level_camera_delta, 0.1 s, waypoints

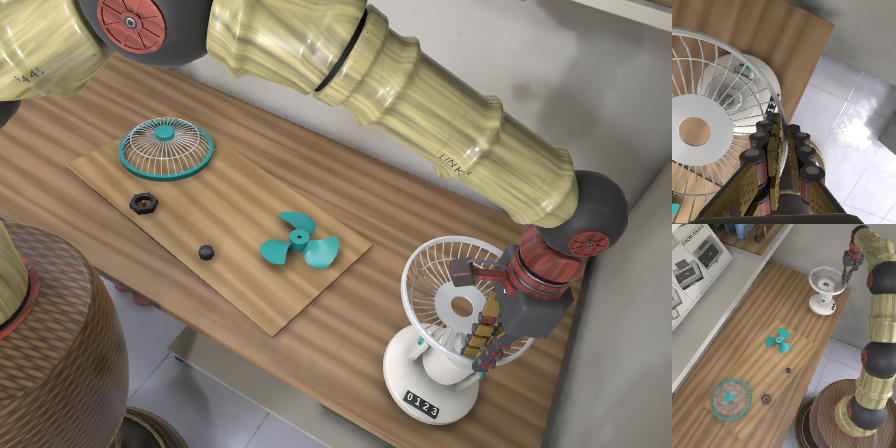R 271 604 355, -1 100 1, -5 1 -100, 6. Camera 866, 9 72 69, 99 -12 0

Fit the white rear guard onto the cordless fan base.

R500501499499501499494
